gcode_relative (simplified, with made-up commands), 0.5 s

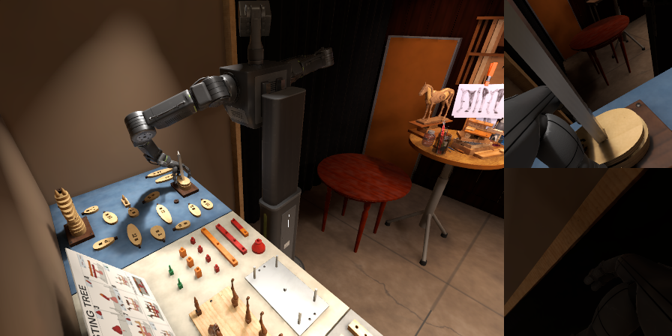R 403 -399 333, 0 0 -100, 98 20 0, 65, tips 12 0 104, 20 78 105, 6 78 106, -8 34 56, -18 33 50. L 331 270 56, -25 -1 -97, 5 100 -2, 63, tips 13 -1 105, 20 -77 105, 5 -77 105, -8 -34 52, -18 -33 48. Base. Camera -743 819 789, 61 -61 -51, -71 -70 -2

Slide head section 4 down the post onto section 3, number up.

T1 G91 G1 X6.5 Y34.7 Z0.2 A0.0 B0.1 C1.0 S65.3
T2 G91 G1 X12.9 Y-0.8 Z21.7 A0.5 B0.2 C0.0 S63.7
T2 M100 (ring) 0.0 0.1 2.9
T2 M100 (little) -0.3 0.2 1.0
